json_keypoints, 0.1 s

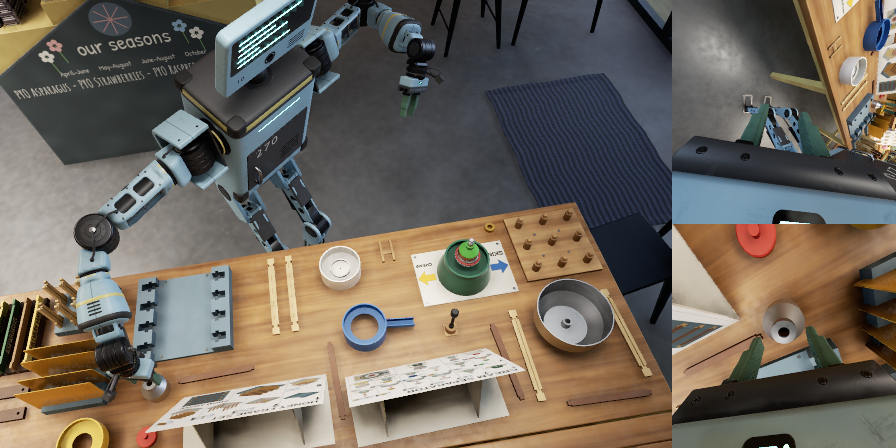R 267 -757 85, -1 -1 -100, -81 -59 1, 60. L 301 406 217, 17 -53 -83, -3 -84 54, 42. Base. Camera 1045 -656 1469, -42 37 -83, 75 66 -8
{"right": {"points": [267.7, -756.2, 204.5, 299.2, -734.0, 84.0, 234.5, -780.9, 85.0]}, "left": {"points": [281.0, 470.3, 316.2, 300.0, 379.9, 233.5, 301.9, 432.3, 200.1]}, "base": [0.0, 0.0, 0.000]}

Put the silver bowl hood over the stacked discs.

{"right": {"points": [267.7, -756.6, 195.3, 300.1, -734.2, 75.1, 235.4, -781.1, 75.5]}}
